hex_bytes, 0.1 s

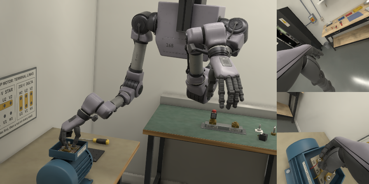R -263 658 1457, 0 100 1, -94 1 -35, 13, tips 15 33 124, 22 61 125, 5 61 125, -11 40 66, -27 38 60. L 271 284 1053, 0 100 0, -24 0 97, 96, tips 15 12 123, 26 -105 124, 5 -106 125, -16 -106 122, -40 -102 103. Base. Camera 883, 2 26 97, 100 -7 0

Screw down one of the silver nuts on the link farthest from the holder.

7EF7FE7FF7FC7FB598DD1800800800800800800800800800800800800800800800800800800800800800000800800800800800800800800800800800800800800800800800800
